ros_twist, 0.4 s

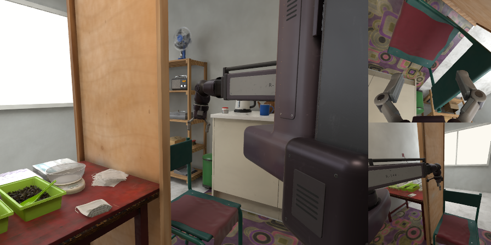R 528 247 211, 15 9 -98, 18 98 11, 70. Camera -438 463 375, 98 -15 -12, -16 -99 -1

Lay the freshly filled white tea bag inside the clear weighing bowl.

twist: {linear: {x: -0.218, y: 0.082, z: -0.005}, angular: {x: -0.25, y: 0.47, z: -0.14}}
gripper: {position: 0.070}
